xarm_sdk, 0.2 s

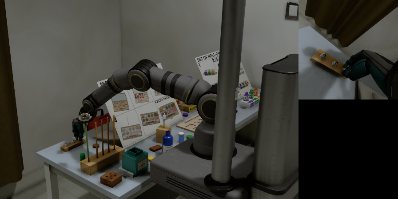R 683 53 28, 0 0 -100, 98 -18 0, 6, tips 13 30 103, 18 49 104, 3 48 104. Base. Camera -502 972 739, 61 -71 -34, -76 -65 0
arm.set_servo_cartesian([683.5, 53.2, 27.7, -179.8, -0.2, 79.8])
arm.set_gripper_position(65)
arm.move_thumb(13.1, 29.9, 103.5)
arm.move_index(18.0, 49.0, 104.2)
arm.move_middle(3.3, 48.2, 104.3)
base.move(0.0, 0.0, 0.0)

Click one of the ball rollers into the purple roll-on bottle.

arm.set_servo_cartesian([683.4, 54.3, 39.1, -179.7, -0.5, 80.0])
arm.set_gripper_position(0)
arm.move_thumb(13.2, 33.6, 102.5)
arm.move_index(17.8, 46.2, 103.2)
arm.move_middle(3.4, 46.4, 103.5)
